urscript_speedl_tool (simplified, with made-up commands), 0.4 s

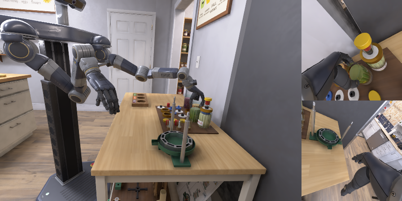R -171 197 552, 0 100 0, 82 0 -57, 96, tips 15 -12 123, 21 106 124, 4 106 125, -13 107 122, -28 104 102. L 320 284 903, 0 100 0, -97 0 -23, 56, tips 15 -11 125, 24 -82 126, 6 -82 126, -10 -40 62, -21 -40 56. Base. Camera 406, 1 28 96, 100 -5 0

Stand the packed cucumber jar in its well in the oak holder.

right: speedl(in_tool([0.001, 0.001, 0.000, 0.00, 0.00, 0.00]), a=5)
right: rq_move(0)
right: set_thumb([0.000, 0.000, 0.000])
right: set_index([0.000, 0.000, 0.000])
right: set_middle([0.000, 0.000, 0.000])
right: set_ring([0.000, 0.000, 0.000])
right: set_little([0.000, 0.000, 0.000])
left: speedl(in_tool([0.000, -0.002, -0.104, 0.01, 0.01, 0.00]), a=5)
left: rq_move(148)
left: set_thumb([0.000, 0.000, 0.000])
left: set_index([0.000, 0.002, -0.001])
left: set_middle([0.001, 0.003, -0.001])
left: set_ring([0.000, -0.001, -0.008])
left: set_little([-0.001, 0.000, -0.003])
set_base([0.000, 0.000, 0.000])
